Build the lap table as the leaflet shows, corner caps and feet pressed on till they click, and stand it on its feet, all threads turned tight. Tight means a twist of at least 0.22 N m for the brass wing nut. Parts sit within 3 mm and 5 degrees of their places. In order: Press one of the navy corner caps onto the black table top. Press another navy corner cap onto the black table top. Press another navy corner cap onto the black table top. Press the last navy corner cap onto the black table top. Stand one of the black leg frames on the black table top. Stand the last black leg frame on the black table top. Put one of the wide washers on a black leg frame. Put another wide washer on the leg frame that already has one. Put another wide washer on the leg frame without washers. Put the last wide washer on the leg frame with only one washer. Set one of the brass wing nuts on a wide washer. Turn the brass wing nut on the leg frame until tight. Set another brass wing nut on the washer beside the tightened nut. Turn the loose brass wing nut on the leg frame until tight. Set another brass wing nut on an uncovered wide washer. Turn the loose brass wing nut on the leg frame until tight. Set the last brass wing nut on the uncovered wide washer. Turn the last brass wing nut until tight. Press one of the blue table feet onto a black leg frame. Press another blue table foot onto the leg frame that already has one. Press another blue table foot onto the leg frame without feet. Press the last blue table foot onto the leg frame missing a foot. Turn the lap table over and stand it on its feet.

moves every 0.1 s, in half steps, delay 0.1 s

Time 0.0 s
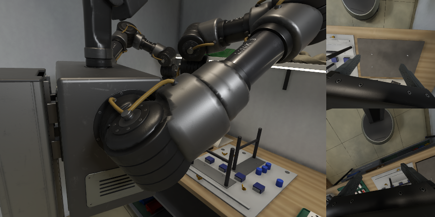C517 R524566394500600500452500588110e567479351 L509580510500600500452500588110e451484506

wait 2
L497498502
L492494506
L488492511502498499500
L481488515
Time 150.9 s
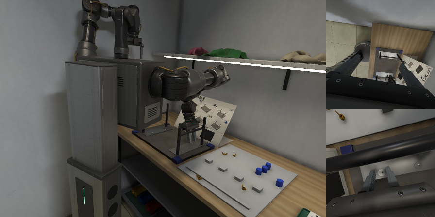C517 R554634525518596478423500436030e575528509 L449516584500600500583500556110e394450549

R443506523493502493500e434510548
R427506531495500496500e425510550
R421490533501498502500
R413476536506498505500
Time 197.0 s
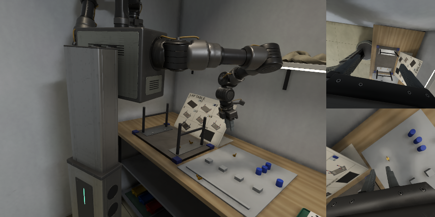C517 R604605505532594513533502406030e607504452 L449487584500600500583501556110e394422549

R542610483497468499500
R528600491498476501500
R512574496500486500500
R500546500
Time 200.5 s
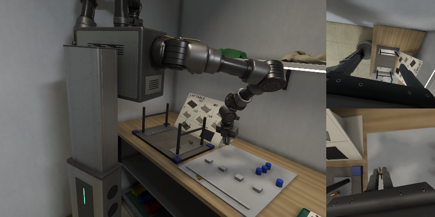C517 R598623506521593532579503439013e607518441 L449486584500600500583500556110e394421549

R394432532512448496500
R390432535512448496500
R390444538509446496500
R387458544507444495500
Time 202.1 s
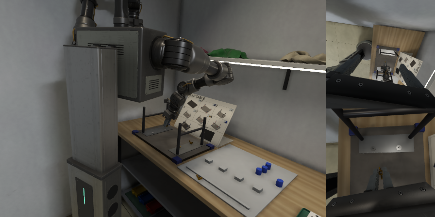C517 R508620549471592526560496580013e576525506 L449486584500600500583500556110e394421549

R415542542493454497500
R438542531496462498500
R470538516499478498500
R492530506500490500500
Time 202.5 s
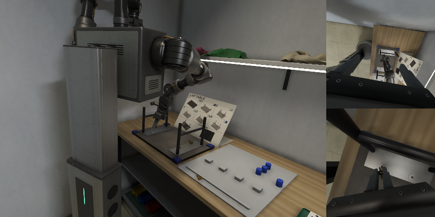C517 R490629558467594510530500595013e553528520 L448487585500600500583500556110e394421549

R502520499500498500500
R501510497
R500504500
hold
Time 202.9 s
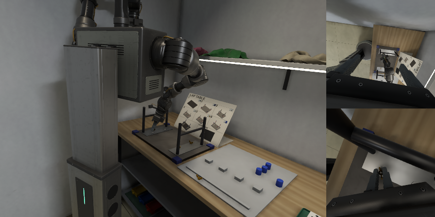C517 R489634559467594509526500597013e549531520 L449486584500600500583500556110e394421549

hold
hold
hold
hold
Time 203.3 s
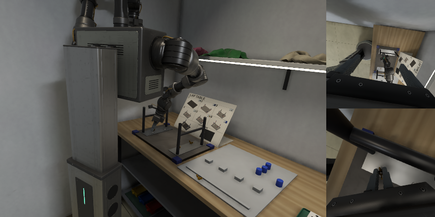C517 R488634559467594509526500597013e549532520 L448486585500600500583500556110e394421549

hold
R500500500
hold
hold
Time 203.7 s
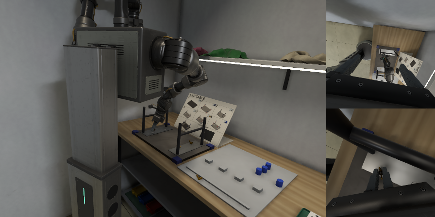C517 R489634559467594509526500597013e549531520 L449486584500600500583500556110e394421549

R500502500
R499506503
R498508501
R500508500
R500508500
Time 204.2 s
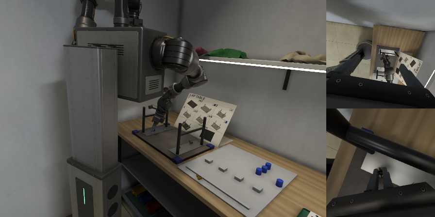C517 R489635559467594508526500597013e549532520 L449486584500600500583500556110e394421549

R500508500
R500506500
R500506500
hold
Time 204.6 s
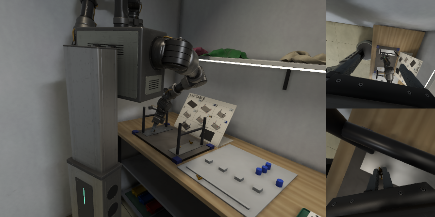C517 R489636560467594509526500597013e548533520 L449486584500600500583500556110e394421549

hold
R501502502500522500500
R501502502500544500500
R502502503500562500500
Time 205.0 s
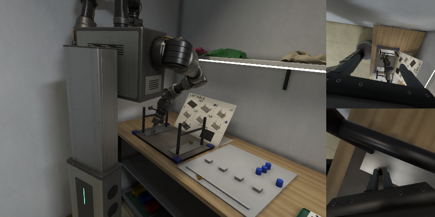C517 R489637559468594510531500595013e549534520 L449486584500600500583500556110e394421549

R502502503500570500500
R502500503500562500500
R501500502500546500524
R501500502500526500500
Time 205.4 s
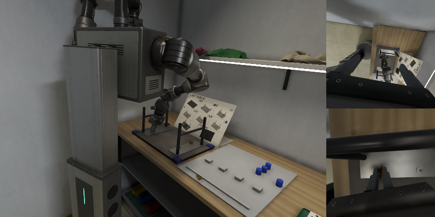C517 R489637560476594523569500572013e552539516 L449486584500600500583500556110e394422549

hold
hold
hold
hold
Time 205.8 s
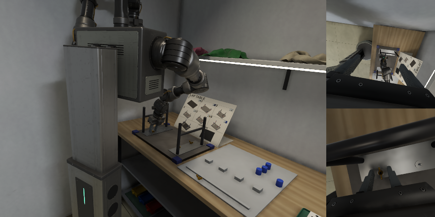C517 R489637560478594526577500564037e552540516 L449486584500600500583500556110e394421549

R500498500499500498500
R500498500486500487500
R501498504475500478500
R493498522479500483500
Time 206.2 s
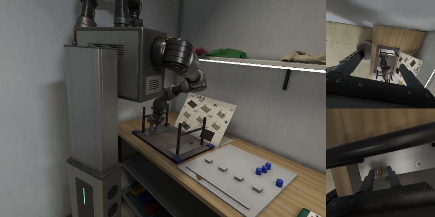C517 R489636560483597520577500564037e549539518 L449486584500600500583501556110e394422549

R492498537
R509498538498500497500
R531498530
R540500516
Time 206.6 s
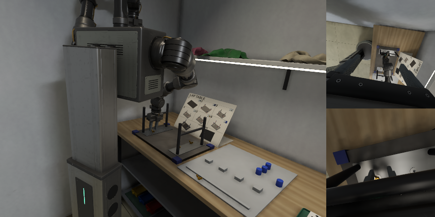C517 R490636567489599513577500564037e537537523 L448487585500600500583500556110e394421549

R544500501
R543500470
R538500447
R514500446
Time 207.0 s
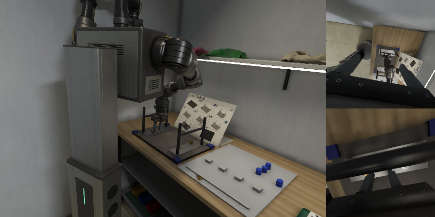C517 R498636564489599513577500564037e543536521 L448487585500600500583500556110e394421549

R480500460
R462500480
R456500496
R456498531
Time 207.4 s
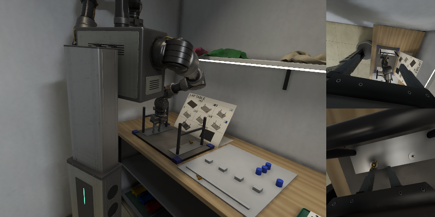C517 R495636558489599513577500564036e547537519 L449486584500600500583501556110e394421549

R459498553
R487498555
R520500540
R538500520
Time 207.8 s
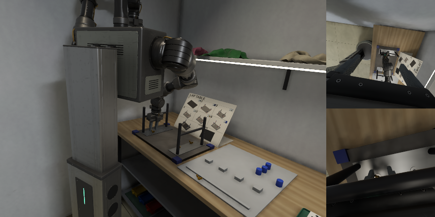C517 R490636566489599512577500564037e537537523 L448486585500600500583500556110e394421549

R543500502
R546500471
R541500447
R516500445
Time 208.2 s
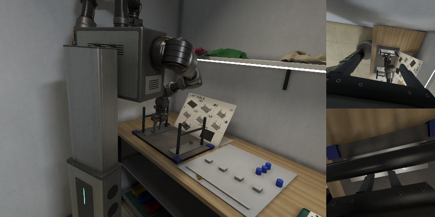C517 R498636564489599513577500564037e543536521 L448487585500600500583500556110e394421549

R480500460
R461500479
R456500496
R454500529
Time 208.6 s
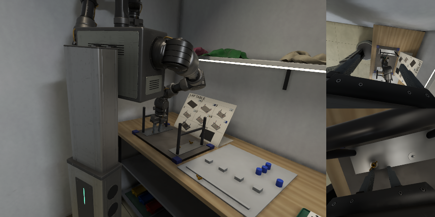C517 R495636558489599513577500564036e547537519 L449486584500600500583501556110e394421549

R459500553
R487498555
R522500538
R538500520
